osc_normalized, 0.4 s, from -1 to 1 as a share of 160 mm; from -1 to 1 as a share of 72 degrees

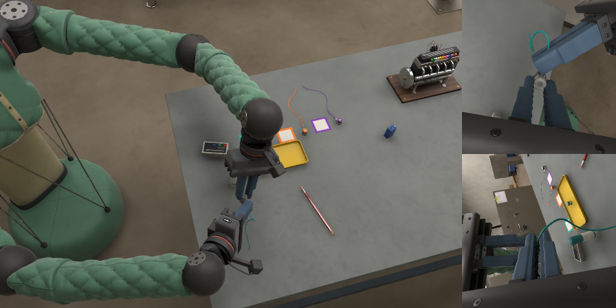R 992 176 229, -15 93 -33, 15 -31 -94, 5. L 967 199 238, 7 -41 -91, -59 -75 30, 14. Camera 1230 -155 1108, -34 41 -84, 80 60 -3

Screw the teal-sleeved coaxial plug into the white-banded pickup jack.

[0.000, 0.001, 0.001, -0.129, 0.085, -0.048, 1.00, 0.000, 0.000, 0.000, 0.000, 0.000, 0.000, 1.00]
